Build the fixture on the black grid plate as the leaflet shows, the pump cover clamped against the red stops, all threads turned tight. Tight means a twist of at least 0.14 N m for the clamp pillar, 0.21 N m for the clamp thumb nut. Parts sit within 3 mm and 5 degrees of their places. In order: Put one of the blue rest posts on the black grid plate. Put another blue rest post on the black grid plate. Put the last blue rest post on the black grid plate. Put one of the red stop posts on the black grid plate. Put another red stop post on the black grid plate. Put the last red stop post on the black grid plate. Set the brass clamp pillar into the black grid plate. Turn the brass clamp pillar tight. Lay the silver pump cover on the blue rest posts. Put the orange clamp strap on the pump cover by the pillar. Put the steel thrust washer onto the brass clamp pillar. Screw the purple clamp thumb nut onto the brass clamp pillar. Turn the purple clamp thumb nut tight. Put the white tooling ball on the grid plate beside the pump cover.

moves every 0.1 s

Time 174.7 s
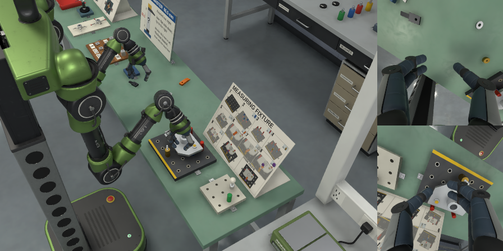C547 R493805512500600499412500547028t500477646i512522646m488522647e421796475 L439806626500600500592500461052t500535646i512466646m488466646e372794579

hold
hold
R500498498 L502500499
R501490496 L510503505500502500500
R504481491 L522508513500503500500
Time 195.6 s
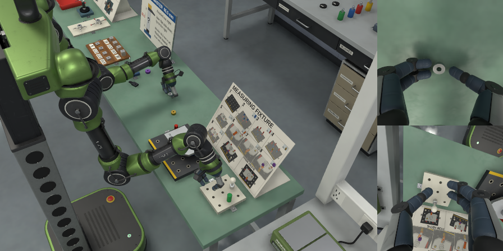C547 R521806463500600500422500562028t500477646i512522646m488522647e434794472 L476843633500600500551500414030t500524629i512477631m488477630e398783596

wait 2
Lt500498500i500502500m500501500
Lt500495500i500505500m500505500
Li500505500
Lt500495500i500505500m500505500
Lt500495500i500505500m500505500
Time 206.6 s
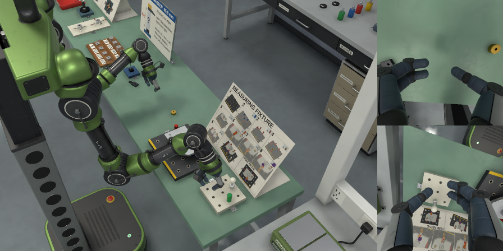C547 R521805463500600500422500562028t500477646i512522646m488522647e434794472 L455824625508600505551501414038t500528629i512473630m488472630e379792584

L480507588
L480507588505500498500
L480507587503499500500
L481507582502499501500
L484507570498500504500
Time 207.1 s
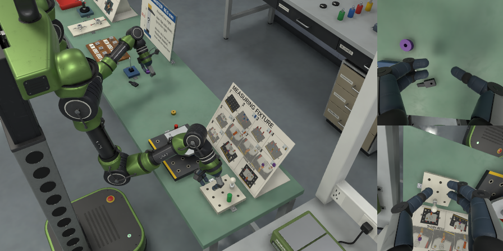C547 R521805463500600500422500562028t500477646i512522646m488522647e434794472 L447827662512599511551503414038t500528629i512473630m488472630e384787601

L487509557495500506500
L491513543493500508500
L493516531493500508500
L495518520494500507500
L497517512495500505500
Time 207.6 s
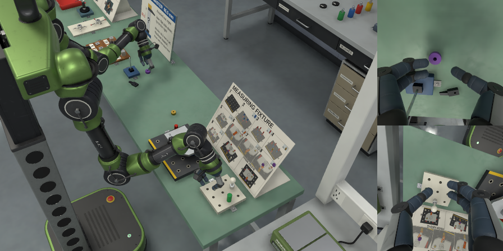C547 R521805463500600500422500562028t500477646i512522646m488522647e434794472 L443833679503600502551501414038t500528629i512473630m488472630e390775618

L498512505
hold
L499502500
hold
hold
hold
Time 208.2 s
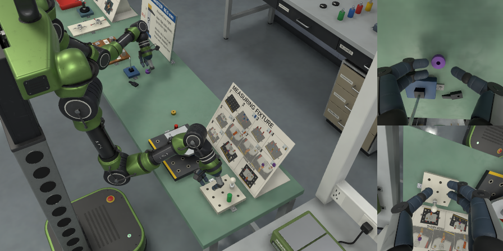C547 R521805463500600500422500562028t500477646i512522646m488522647e434794472 L443836681500600500551500414038t500528629i512473630m488472630e391773621

hold
hold
L500499499
L500499498
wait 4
L499500500
L499501501
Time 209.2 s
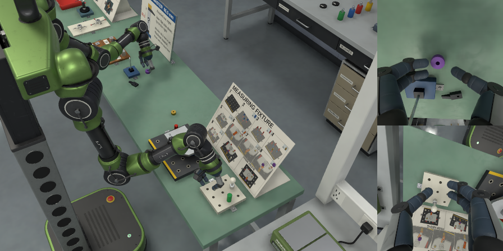C547 R521805463500600500422500562028t500477646i512522646m488522647e434794472 L443836680500600500551500414038t500528629i512473630m488472630e391773621

L499502502
L499504502
L499505500
L499506499
L499506499
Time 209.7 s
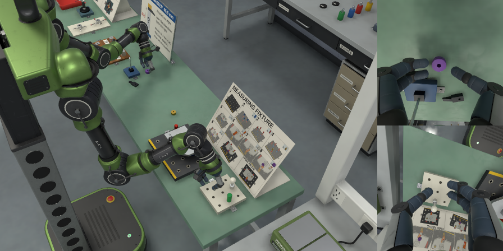C547 R521805463500600500422500562028t500477646i512522646m488522647e434794472 L443838681500600500551500414038t500528629i512473630m488472630e392772621

L499507499
L499507499
L499507499
L499506499
L499506499
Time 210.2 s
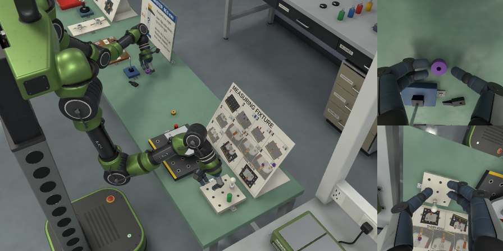C547 R521805463500600500422500562028t500477646i512522646m488522647e434794472 L443841681500600500551500414038t500528629i512473630m488472630e392772622

L499505499
hold
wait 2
Lt500499500
Lt500495500i500505500m500505500
hold
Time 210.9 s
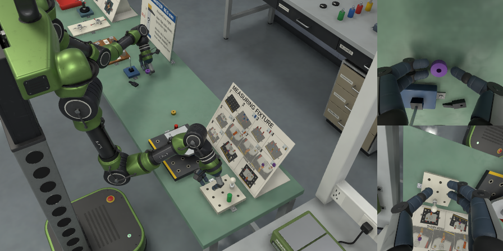C547 R521805463500600500422500562028t500477646i512522646m488522647e434794472 L443842681500600500551500414036t500526629i512474630m488473630e392771622

Lt500495500i500505500
Lt500495500i500505500m500504500
Lt500495500i500505500m500504500
Lt500495500i500505500m500504500
Lt500501500i500499500m500504500
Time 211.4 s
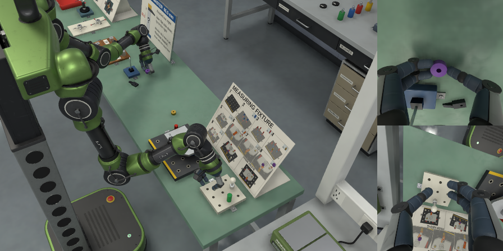C547 R521805463500600500422500562028t500477646i512522646m488522647e434794472 L443842681500600500551500414023t500520630i512480631m488480630e392771622

Li500499500m500504501
Lt500497498i500503499m500501500
Lt500492496i500505498m500502498
Lt500493497m500501498
Lm500503498
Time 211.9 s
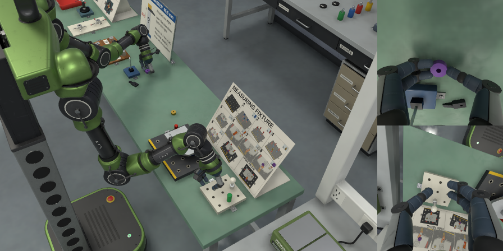C547 R521805463500600500422500562028t500477646i512522646m488522647e434794472 L443842681500600500551500414021t500519628i512480631m488481630e392771622

Lt500495498i500505498
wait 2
Lt500494498i500506498m500504498
R499496499e501496500 L500495500e501495501
R499490499e501490500 L500490499e501489501
R499482499e501482500 L500482499m500505498e501481501
R499475499e502476500 L499474499e501475501
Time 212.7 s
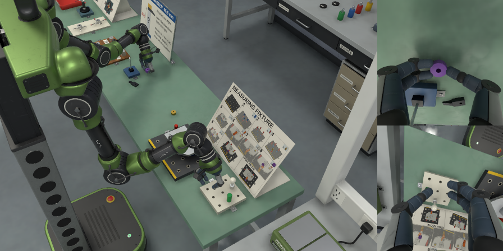C547 R521803463500600500422500562028t500477646i512522646m488522647e434792472 L443840681500600500551500414021t500518629i512480631m488481630e392769622

R499468499e504472500 L499467499t500494497i500507497e501472500
R499466499e504471500 L499465499e501471500
R500467499e503470500 L499467499e501471500
R500468499e503470500 L499467499e501470501
R500470499e501470500 L499470499e501469501
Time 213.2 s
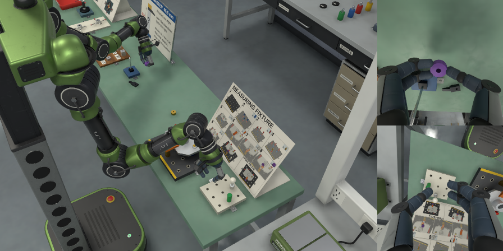C547 R521791463500600500422500562028t500477646i512522646m488522647e435781472 L443828681500600500551500414021t500518629i512480631m488481630e392759622

R499470500e501470500 L499470499t500493497e501469501
R499471500e501470500 L499470499e501469501
R499470499e501470500 L499469499e501469501
R499471499e501470500 L500469499m500506497e501469501
R499470499e501470500 L500469499e501469501
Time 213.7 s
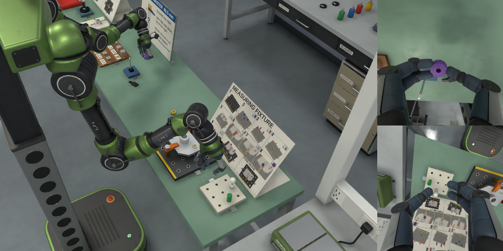C547 R521781463500600500422500562028t500477646i512522646m488522647e435770472 L443818681500600500551500414021t500518629i512480631m488481630e392748622

R499470499e501470500 L500469499e501469501
R499470499e501470500 L499470499e501469501
R499470499e501470500 L499470499e501469501
R499471499e501470500 L499471499e501469501
R499475499e499471500 L499474499e502468502
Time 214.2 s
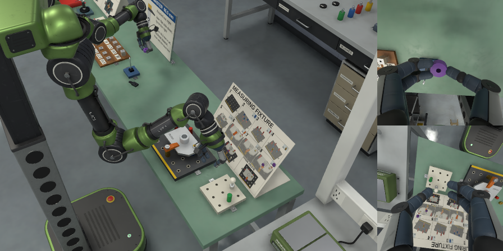C547 R521768463500600500422500562028t500477646i512522646m488522647e434759472 L443805681500600500551500414021t500518629i512480631m488481630e392736622

R499481499e498475500 L499480499e502472502
Le502481502
hold
hold
R500498499
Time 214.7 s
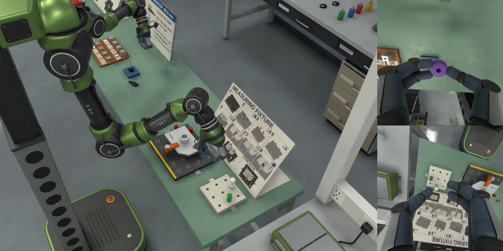C547 R521764463500600500422500562028t500477646i512522646m488522647e433752472 L443801681500600500551500414021t500518629i512480631m488481630e392730622

hold
hold
L499498499
L499497498
L501493491500499500500
L504490480
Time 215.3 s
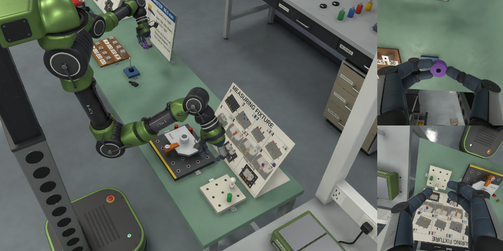C547 R521763463500600500422500562028t500477646i512522646m488522647e434752472 L443800681500600500551500414021t500518629i512480631m488481630e392730621

L508492460500497500500
L512497441500496500500
L515502425500495500500
L516505417500494500500
L517506414500494500500
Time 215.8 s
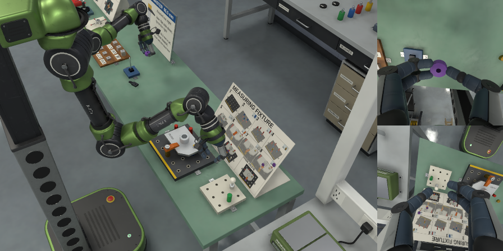C547 R521763463500600500422500562028t500477646i512522646m488522647e434752472 L448799660500600500555500417021t500518629i512480631m488481630e388742604

L517507413500494500500
L517507413500494500500
L517507412499494500500t500494498i500508496
L516506412499493499500
L516506412499493499500
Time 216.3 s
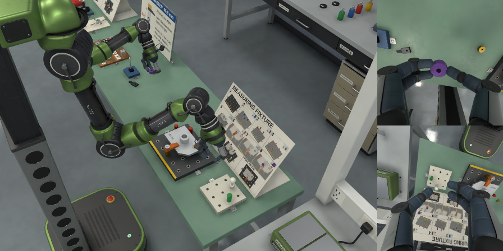C547 R521763463500600500422500562028t500477646i512522646m488522647e434752472 L455802626499600501562501422021t500518629i512480630m488481630e380751583

L516507413500494499500
L517507413500494499500
L517507413499494499500
L517507413499494499500
L517507413499494499500
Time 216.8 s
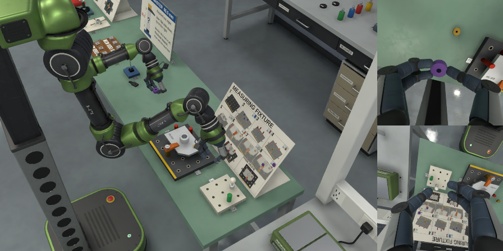C547 R521763463500600500422500562028t500477646i512522646m488522647e434752472 L463805593499600501568501427021t500519629i512480630m488481630e371753571

L517507414499494499500
L517507413499494499500
L517507413499494499500
L517507413499494499500
L517507413499494499500
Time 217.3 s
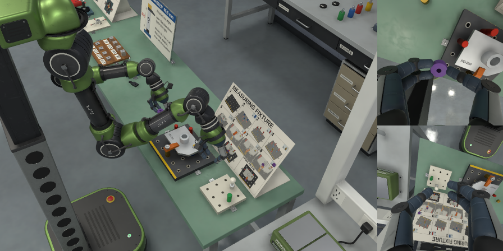C547 R521763463500600500422500562028t500477646i512522646m488522647e434752472 L469808563500600501574501432021t500519629i512480630m488481630e371753567

L517508414499493500500
L517510416500494500500
L515515428500495499500
L511520442500496499500
L507522462499497499500
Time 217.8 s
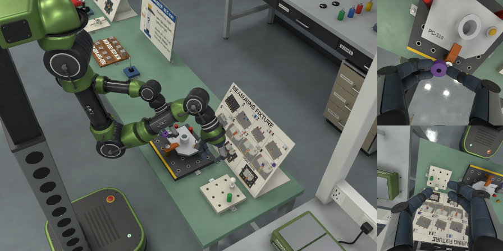C547 R522764463500600500422500562028t500477646i512522646m488522647e434752472 L477813530499600501579501439021t500519629i512480630m488481630e379752562

R498499501 L503521479
L501514491
hold
hold
hold
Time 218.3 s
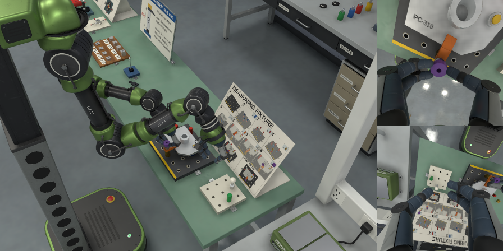C547 R521764463500600500422500562028t500477646i512522646m488522647e434752472 L478819524500600500580500440021t500519629i512480630m488481630e382751560

hold
hold
hold
hold
L498500501
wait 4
L499501501
L499503501
L500505501
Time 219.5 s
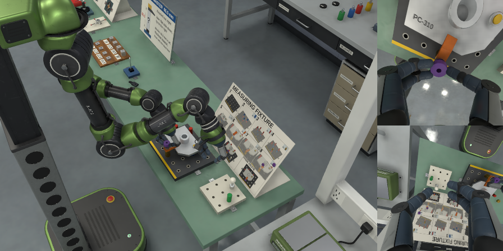C547 R521764463500600500422500562028t500477646i512522646m488522647e434752472 L478819525500600500580500440021t500519629i512480630m488481630e382751560

L499506500
hold
L499502500
hold
hold
L499501500500507500500
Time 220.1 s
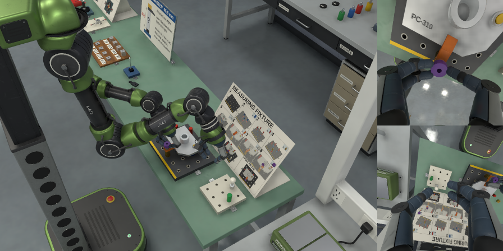C547 R521764463500600500422500562028t500477646i512522646m488522647e434752472 L478821525500600500580500440021t500519630i512481630m488482630e382751560

L498501500500516500500
L498501500500534500500
L498501500500550500500
L498501500500563500500
L498501500499570500500i500506498
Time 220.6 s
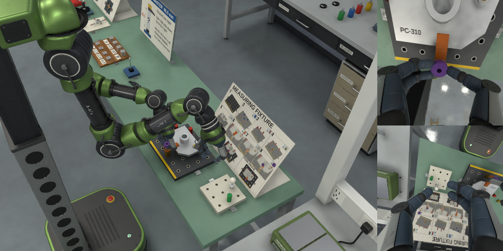C547 R521764463500600500422500562028t500477646i512522646m488522647e434752472 L478821525499600502547502412021t500519630i512481630m488482629e387750560

L498501500498573500500
L498501500498574500500
L498501500498574500500
L498500500499574501500
L498500500499574501500
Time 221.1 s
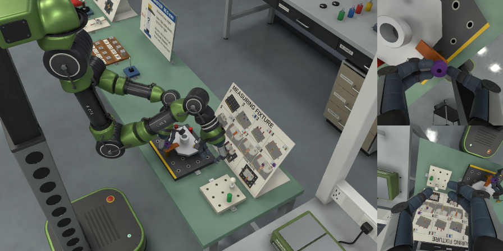C547 R521764463500600500422500562028t500477646i512522646m488522647e434752472 L477821525502600501455502411021t500519630i512481630m488482629e403744558

L498500500500574502500
L498500501500574502500
L498500501500574502500
L498500501500574502500
L498500500500573502500
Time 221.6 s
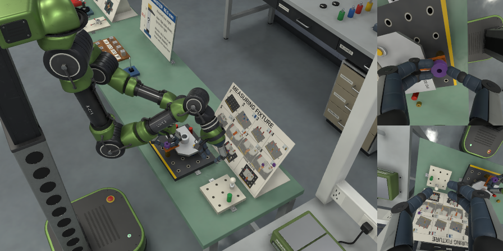C547 R521764463500600500422500562028t500477646i512522646m488522647e434752472 L477821525502600500403502478021t500519629i512481630m488482629e417734550

L498500500501573501500
L498500500501574501500
L499500500501574501500
L499500500501574501500
L499500500501574500500t500492496
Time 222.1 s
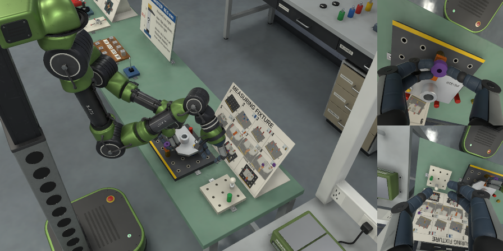C547 R521764463500600500422500562028t500477646i512522646m488522647e434752472 L478821525500600499433501574021t500519630i512481630m488482629e415734544

L499500500501574500500
L499500500502574500500
L499500500502574499500
L499500500502574499500
L498500500501574499500
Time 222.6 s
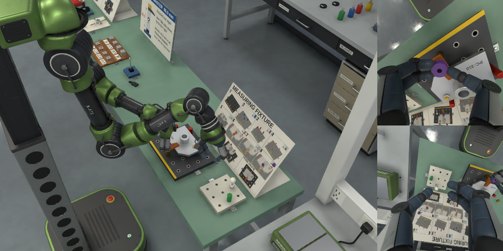C547 R521764463500600500422500562028t500477646i512522646m488522647e434752472 L478821525499600499523502597021t500519629i512481630m488482629e400743547

L498500500501574499500
L498500500501574499500
L498500500500574498500
L498500500500572498500
L499499500500560497500
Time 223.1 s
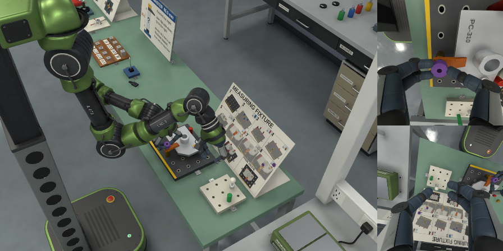C547 R522764463500600500422500562028t500477646i512522646m488522647e434752472 L478821525498600500593502536021t500519629i512481630m488482629e386750555

L499500500500545497500
L499500500500528497500
hold
hold
hold
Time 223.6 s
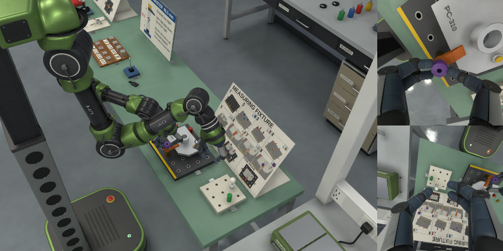C547 R521764463500600500422500562028t500477646i512522646m488522647e434752472 L478821525500600500600500497021t500519629i512481630m488482629e382751558

hold
hold
L499500501500497500500t500494497i500505498m500503498
L499500501500490500500t500498499i500502499m500501499
L498500501500472500500t500501500i500499500m500499500
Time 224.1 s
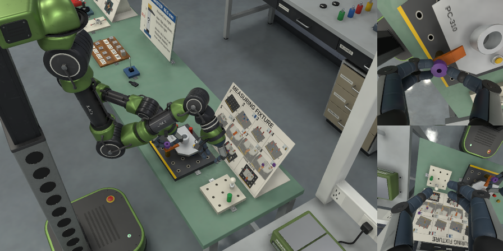C547 R521764463500600500422500562028t500477646i512522646m488522647e434752472 L478821525500600500600500501022t500520629i512481630m488481629e382751558

L498500501500453500500t500502500i500498500m500498500
L498500501500438500500t500503500i500496500m500497500
L498500501501430500500t500503500m500497500
L499499501501427499500i500498500
L500498500501426499500
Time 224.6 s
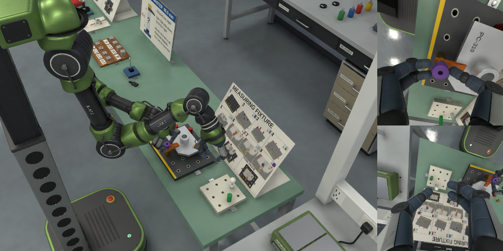C547 R521764463500600500422500562028t500477646i512522646m488522647e434752472 L477822525499600499567502574030t500524629i512477630m488478629e389748552

L500497500501426499500t500501500m500499501
L500497501501426500500m500499501
L500498501501426500500m500499501
L499498501501427501500i500499501
L499498501501427501500m500499500
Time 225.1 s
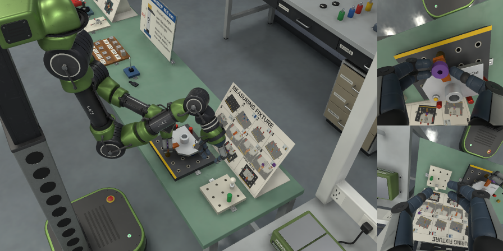C547 R522764463500600500422500562028t500477646i512522646m488522647e434752472 L477822525501600499476502597031t500525630i512477630m488477630e405740545

L498497501501427501500
L498497501501426501500
L498498501500426501500
L498498500500426501500
L498498500499426501500
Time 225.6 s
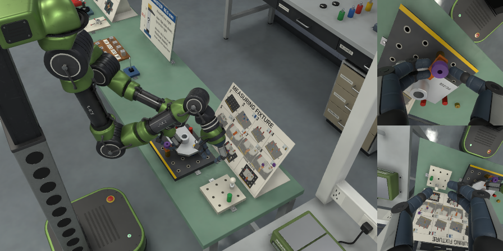C547 R522764463500600500422500562028t500477646i512522646m488522647e434752472 L478822525501600500410501544032t500525630i512476631m488476630e418732545

L498498500499426501500
L498499500499426501500
L498499500499426501500
L498499500499426501500
L498499500499426500500
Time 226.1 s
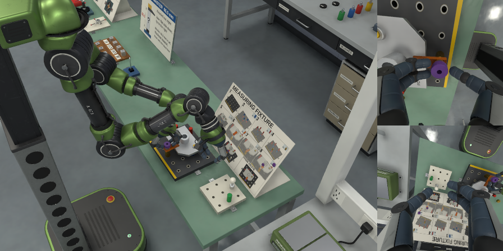C547 R521764463500600500422500562028t500477646i512522646m488522647e434752472 L478822525500600501419501441032t500525630i512476631m488476630e413737553

L499499500499426500500
L499498500499426499500
L499498500498426499500
L498498500499426499500
L498499500499426499500
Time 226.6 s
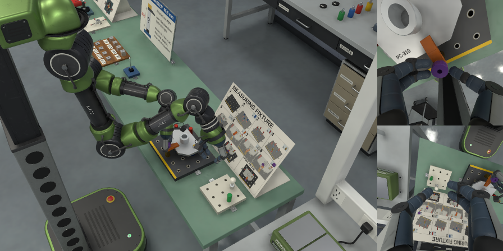C547 R521764463500600500422500562028t500477646i512522646m488522647e434752472 L478821525499600502504502400032t500525630i512476631m488476630e396747559

L499499500499426498500
L500499500499429498500
L501498499499441497500
L501498499499456497500
L501498499499473497500
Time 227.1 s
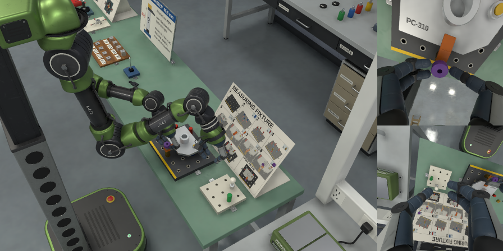C547 R521764463500600500422500562028t500477646i512522646m488522647e434752472 L478821525499600500575501434032t500525630i512476631m488476630e384751560

hold
L499499500500494499500
hold
hold
hold
L498499500500502500500t500496500i500504500m500504500
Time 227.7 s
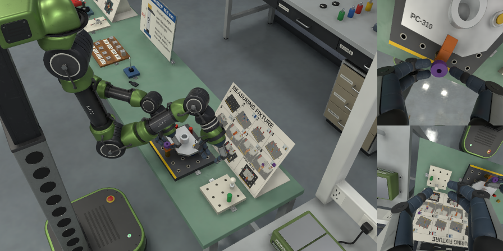C547 R522764463500600500422500562028t500477646i512522646m488522647e434752472 L478821525500600500580500440032t500525630i512476631m488476630e382751560

L498499501500504500500t500495500i500505500m500505500
L499500501500510500500t500495500i500505500
L499500501500518500500t500495500i500505500m500505500
L499500500500534500500t500500499i500500499m500505501
L498500500500550500500t500499499i500501499m500500501
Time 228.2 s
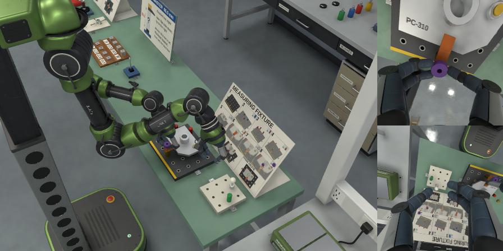C547 R521764463500600500422500562028t500477646i512522646m488522647e434752472 L478821525500600500569500428022t500520630i512480631m488482631e383751561

L498500500500563500500t500496498i500503499m500501499
L499500500499569500500t500492497i500506498m500503498
L499499499499572500500t500490495i500507497m500505497
L499499500499573500500
L499499500499573500500
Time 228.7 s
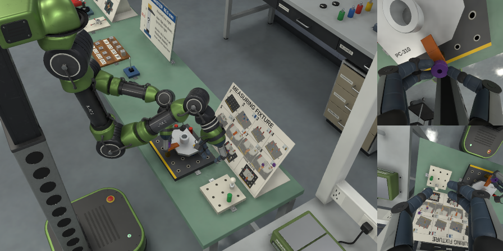C547 R522764463500600500422500562028t500477646i512522646m488522647e434752472 L477822525501600502489502401021t500519629i512481630m488482630e396747559

L498498500499573501500t500492496
L498498500499573501500
L498498500499573502500
L498498500500573502500
L498498500500572501500
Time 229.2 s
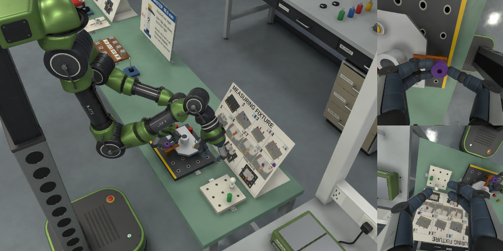C547 R522764463500600500422500562028t500477646i512522646m488522647e434752472 L477822525501600500412501453021t500519629i512481630m488482630e413737554

L498498500501573501500
L498498500501573501500
L498498500501573501500
L498498500501573501500
L498498500502573500500
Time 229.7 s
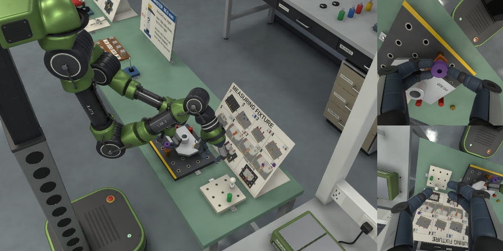C547 R522764463500600500422500562028t500477646i512522646m488522647e434752472 L477822525501600498411501545021t500519629i512481630m488482630e418732546

L498498500502573500500
L498498500502573499500t500492497m500506497
L498498500502573499500
L499498500502574499500
L499498500502574499500
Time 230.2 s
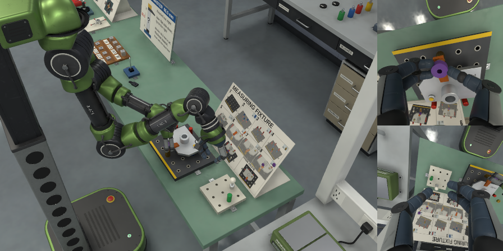C547 R522764463500600500422500562028t500477646i512522646m488522647e434752472 L478822525499600498485502599021t500519629i512481631m488482630e406739545

L499498500502574499500
L499498500501574498500
L499498500501573498500
L498498500500573498500
L498498500500573498500
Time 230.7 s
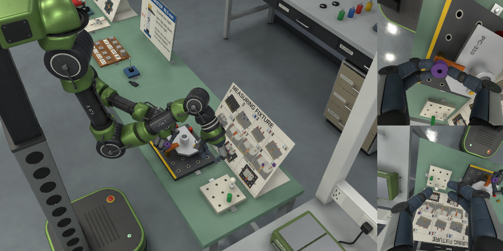C547 R522764463500600500422500562028t500477646i512522646m488522647e434752472 L478822525497600499573502568021t500519629i512481631m488482630e391748552

L499498500500571497500
L499498500500560496500
L499498500499545496500
L500498500499527497500
L500498501499514498500
